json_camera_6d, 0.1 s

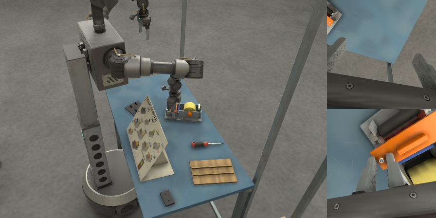R 67 1 1838, 0 76 64, 45 -57 68, 17. L -127 -490 1809, 0 77 64, -43 -58 69, 110. Base. Camera 2124, 0 -76 -64
{"right": {"position": [0.067, 0.001, 1.838], "rotation": [-0.892, -0.292, 0.344, 0.451, -0.574, 0.683], "gripper": 0.017}, "left": {"position": [-0.127, -0.490, 1.809], "rotation": [-0.905, 0.271, -0.328, -0.425, -0.584, 0.691], "gripper": 0.110}, "base": [0.000, 0.000, 0.000]}

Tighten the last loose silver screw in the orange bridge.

{"right": {"position": [0.067, 0.002, 1.839], "rotation": [-0.992, -0.084, 0.096, 0.128, -0.639, 0.758], "gripper": 0.000}, "left": {"position": [-0.127, -0.490, 1.810], "rotation": [-0.905, 0.271, -0.328, -0.425, -0.584, 0.691], "gripper": 0.110}, "base": [0.000, 0.000, 0.000]}
